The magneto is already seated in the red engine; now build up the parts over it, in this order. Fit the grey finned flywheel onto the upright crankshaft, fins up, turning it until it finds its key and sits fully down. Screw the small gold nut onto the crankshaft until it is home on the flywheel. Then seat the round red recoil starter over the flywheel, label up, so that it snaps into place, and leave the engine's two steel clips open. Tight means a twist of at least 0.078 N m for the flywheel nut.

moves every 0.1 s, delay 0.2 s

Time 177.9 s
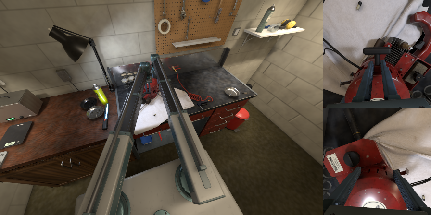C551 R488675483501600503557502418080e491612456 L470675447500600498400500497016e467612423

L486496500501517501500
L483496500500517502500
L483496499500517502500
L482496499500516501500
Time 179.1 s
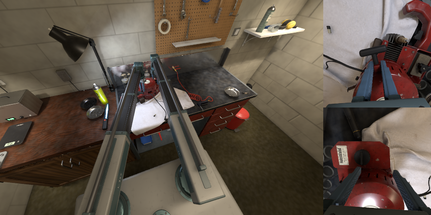C551 R487675482500600502556501417080e491611456 L457675447500600498412501548017e456611423

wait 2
L496497498
R499498498
R499499498 L497498499
L497498499
hold
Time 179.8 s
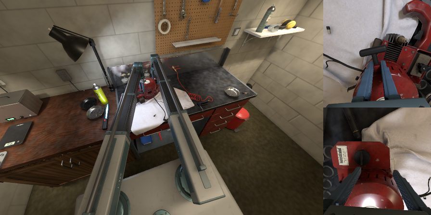C551 R487675482500600502556501417080e491612456 L457675447500600499412501548017e456612423

hold
hold
L493497500500505501500
L490497500500508501500
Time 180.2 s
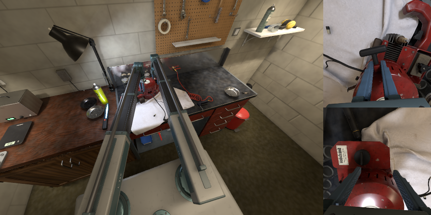C551 R486675482500600502556502417080e491612456 L457675448500600499412500548017e456612423

L485497500500510502500
L483497501500511502500
L483497501500511501500
L483497501500511501500
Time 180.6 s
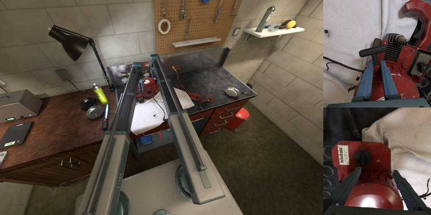C551 R486675482500600502556501417080e491612456 L454675448500600499417500555018e453612423

L482497501500512501500
L482497501500512502500
R499498499 L483497501500511502500
L483497501500511501500
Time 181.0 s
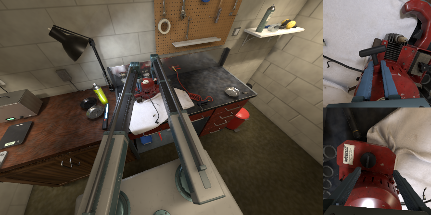C551 R486675482500600502556502417080e491612456 L449675449500600499426500567018e449612424

L483497502500511501500
L483497502501511501500
L485497501501509501500
L488497501500507501500
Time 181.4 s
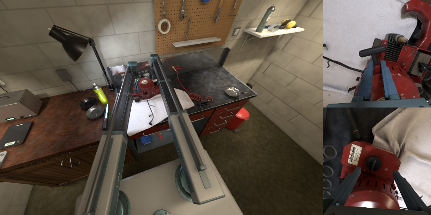C551 R486675482500600502556502417080e491612456 L445675449499600499434501575018e446612425

L491497500500505501500
hold
hold
hold
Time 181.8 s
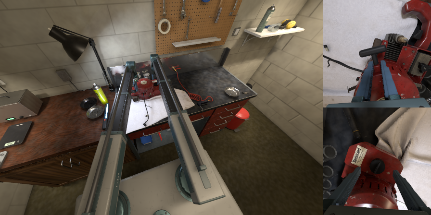C551 R486675482500600502556501417080e491612456 L442675450499600499441500581018e443612425

L493497497
L491497494
L488497490
L486497487
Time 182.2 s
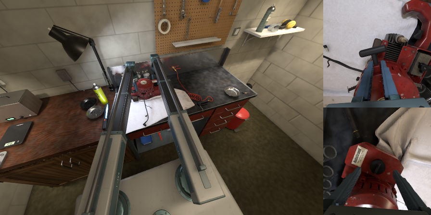C551 R486675482500600502556501417080e491612456 L441675450500600500441500581018e442612424

L486496485
L487496485
L488496484
L489496485
